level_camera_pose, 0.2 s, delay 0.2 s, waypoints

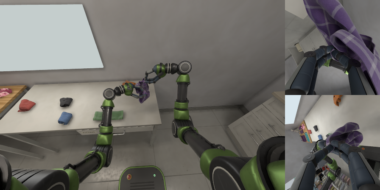R 29 433 516, -70 71 10, 70 71 -10, 0, tips 0 -6 145, 12 5 147, -12 6 146. L 10 529 473, 91 40 -1, 26 -57 78, 0, tips 0 5 146, 12 -5 146, -12 -5 148. Base. Head -3 49. Camera 1600, 0 75 66, 100 0 0
R507608379430571510570571490000t500500500i500500500m500500500 L502632368591540499526443578000t500500500i500500500m500500500 B500500500 E500500

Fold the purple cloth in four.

R509614380430571509570571491000t500512495i500490495m500492496 L500628370584554501537441572000t500485492i500510495m500514493 E499501
